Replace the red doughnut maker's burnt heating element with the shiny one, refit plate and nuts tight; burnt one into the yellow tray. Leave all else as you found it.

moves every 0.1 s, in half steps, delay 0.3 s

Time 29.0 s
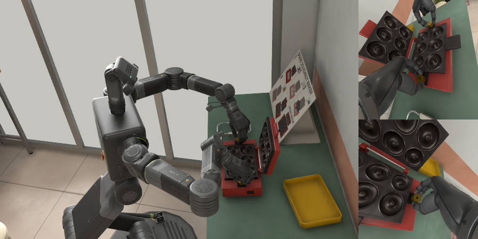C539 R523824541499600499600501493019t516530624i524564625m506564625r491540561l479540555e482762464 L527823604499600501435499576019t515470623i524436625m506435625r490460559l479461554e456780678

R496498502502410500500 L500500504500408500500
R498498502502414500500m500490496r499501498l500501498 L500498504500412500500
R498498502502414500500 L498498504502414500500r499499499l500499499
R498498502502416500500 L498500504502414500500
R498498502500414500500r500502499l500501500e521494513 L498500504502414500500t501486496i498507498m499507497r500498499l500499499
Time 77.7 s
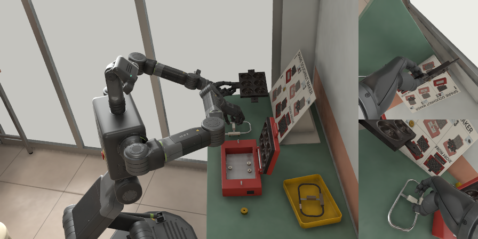C539 R525830642500600500600500494031t515524624i524570625m506570625r490540566l479540559e499775563 L531814697597476496476403501004t516459624i524441625m507440625r490457556l478458550e408773710

Rt500504500i500495500m500495500
Rt500504500i500495500m500495500
Rt500504500i500494500m500495500
Rt500504500i500494500m500495500
Rt500499500i500499500m500495500
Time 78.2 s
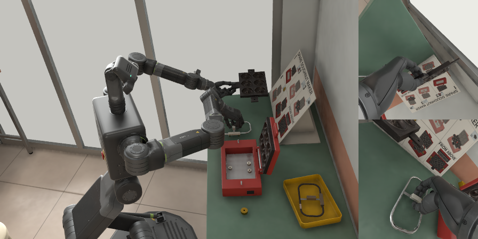C539 R525836642500600500600500494018t515530624i524562626m506563625r490540566l479540559e498778563 L531814698597476496476403501004t516459624i524441625m507440625r490457556l478458550e407773710

Rt500505499i499497499m500498499
Rt501514496i498494497m500496497r500500497l500500498
Rt502522492i498490496m499493495
Rt502521492m499491495r500500497l501500497
Rt502521492i498489496m499490495r500500497
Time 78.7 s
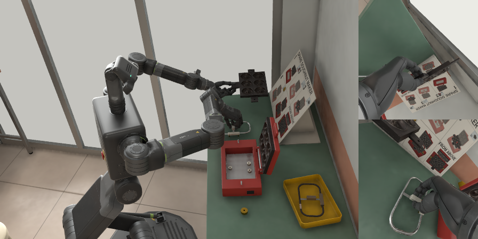C539 R525836642500600500600500494012t515531625i524558626m506557626r490540566l479540559e498778563 L531814697597476496476403501004t516459624i524441625m507440625r490457556l478458550e408773710

R498488496m500490496r500500497l501500498
R498470496r500500497l500500498
R498454498r500500497l500500498
R498448498
R498448492500496500500r500501497l500501498
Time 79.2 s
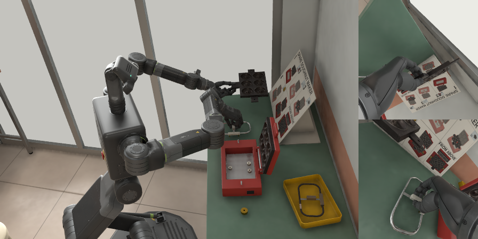C539 R525835642500600500600500494009t515534624i524557625m506558625r490540561l479540555e498777563 L531814697597476496476403501004t516459624i524441625m507440625r490457556l478458550e408773710

R499448482500490500500
R499446466500478500500e524468453
R500442448500466500500t503520493r499501499l500501499e533464424
R501438428500452500500e537464396
R500436414500444500500e535470374
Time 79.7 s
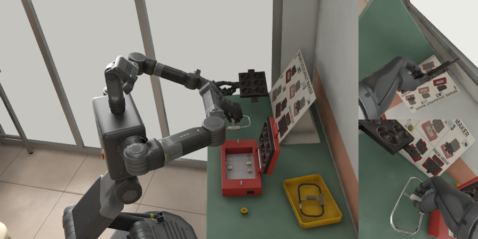C539 R525824641500600500600500497009t515534624i524557625m507558625r490541557l479541552e500773561 L531814698597476496476403501004t516459624i524441625m507440625r490457556l478458550e407773710

R500436402500438500500m499490495r500502499e528474357
R497442396500436500500e515480351
R499454392500434500500e501490350
R499464392500434502500e487496352
R499478390500434502500
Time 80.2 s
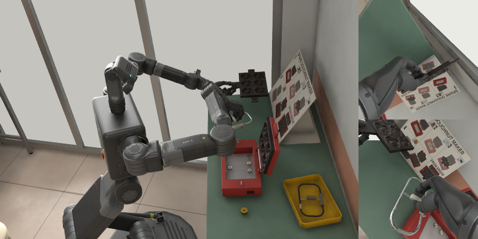C539 R525810624501600500593499536009t515534624i524557625m506558625r490542556l478542551e508765535 L531814697597476495476403501004t516459624i524441625m507440625r490457556l478458550e408773710

R499492390500436502500
R499506390500436500500
R501520392500436500500
R500534402500438500500
R500542416500444502500
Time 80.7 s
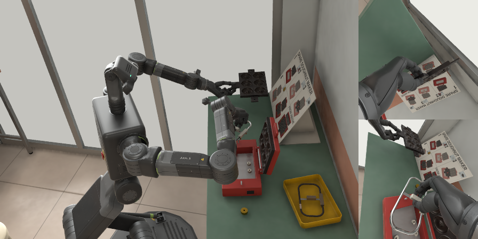C539 R525803598501600500561500579009t515534624i524557625m506558625r490543556l478542551e505764500 L531814697597476496476403501004t516459624i524441625m507440625r490457556l478458550e407773710

R501546436500454502500
R502548456500464500500 Lt509451463m498524487
R501548474500478500500
R499548486500488500500
R498546494e498512498
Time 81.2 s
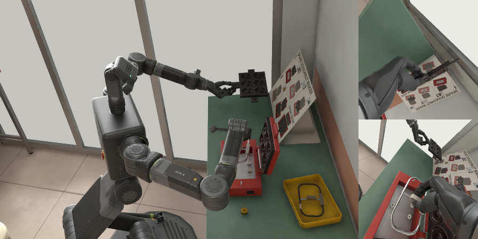C539 R525813575500600501515499599009t515534624i524557625m506558625r490543556l478542551e494772479 L531814697597476496476403501004t516459624i524441625m507440625r490457556l478458550e407773710

R498542498
R498528498
R498514498
R498504498
hold
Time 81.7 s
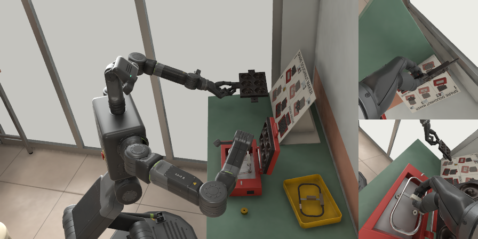C539 R525823573500600501507499600009t515534624i524557625m506558625r490543556l478542551e493775478 L531814697597476496476403501004t516459624i524441625m506440625r490457556l478458550e408774710

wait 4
R498498500
hold
hold
hold
R498502496502500500500
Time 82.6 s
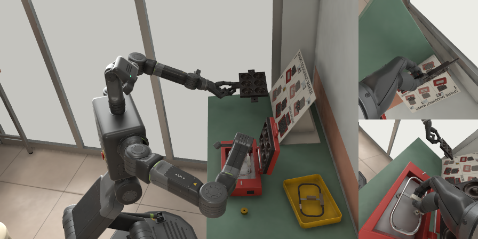C539 R525826573500600501507499600009t515534624i524557625m506558625r490543556l478542551e493776478 L531814697597476496476403501004t516459624i524441625m506440625r490457556l478458550e407774710

R500508496504498498500
R500512494
R500512496504498500500
R498512498502500500500
R498514500
R498514500
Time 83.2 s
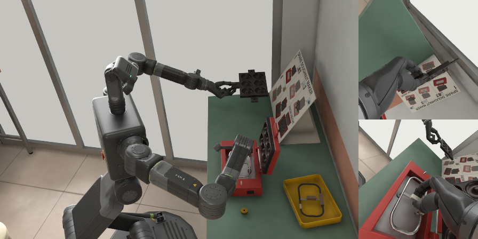C539 R525828573501600503506497600009t515534624i524557625m506558625r490543556l478542551e493778477 L531814697597476496476403501004t516459624i524441625m506440625r490457556l478458550e407774710

R498512498
R498506498
hold
hold
Rt501511497i499495498m500495498 L489492484500502498500
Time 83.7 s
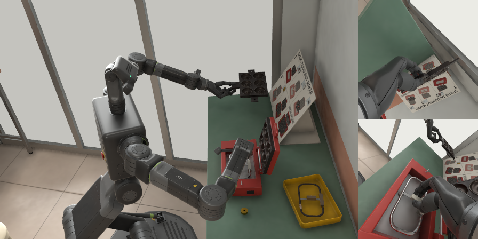C539 R525831573501600503506497600009t515534624i524557625m506558625r490543556l478542551e492779477 L531814697597476496476403501004t516459624i524441625m506440625r490457556l478458550e407773710

R498498498t501500500i500499500m500499500 L481490467
Rt500499500i500501500m500501500 L468488445500504496500
R498496498t500499500i500502500m500502500 L461488432
R498480498t500499500i500502500m500502500 L454492418
R498462498t500498500i500503500m500503500 L454492408
R498446496t500492500i500509500m500509500r500498504l500499502 L454494402
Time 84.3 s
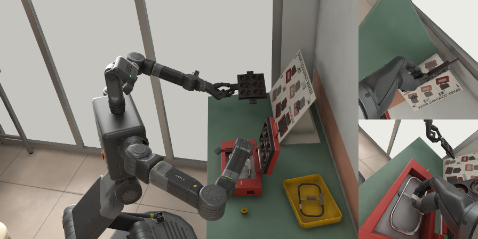C539 R525831573501600503506497600012t516532624i524558626m506559626r490543556l478542551e492779477 L528813692597476494476403502004t516459624i524441625m506440625r490457556l478458550e405774711

R498442496t500493500i500509500r500499503l501497503 L456494400498498496500
R496444494504498492500r500498507l501498505 L457498396
R493452488505494486500t500499500m500502500r500500504 L461498398500496496500e540522490
R491458474509492476500r500500504l500500502e470482461 L463500396500496498500e553524486
R486464457509490470500r500500502l500500502 L467500393500496498500e565532477
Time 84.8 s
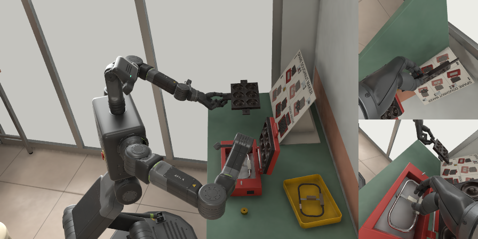C539 R525823572501600503506497600027t515525624i524567626m506567625r490542559l478540553e492776477 L517812670597476494476403502004t516459624i524441625m505440625r490457556l478458550e403778711

R479470433508490466500r500500502 L469502393500496498500
R472478415506492466500l500500502 L471502393500496496500
R468488399503496472500r500499501 L473502393500496496500
R463494394499500476500r500499501 L475502393500496496500
R463500392495504482500r500499501 L479502393500496496500
